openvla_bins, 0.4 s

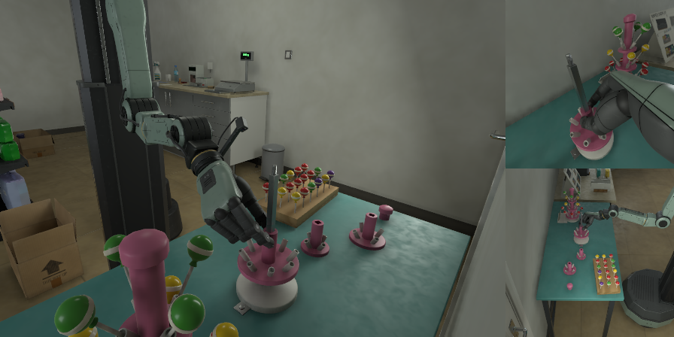R 25 119 524, 68 72 16, -13 32 -94, 10, tips 20 35 148, 21 75 150, 8 54 76, -14 52 68. Base. Camera 418, 3 -94 -35

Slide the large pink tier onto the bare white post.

127 150 136 128 128 128 0 128 128 128 128 128 128 128 128 128 128 128 128 128 128 128
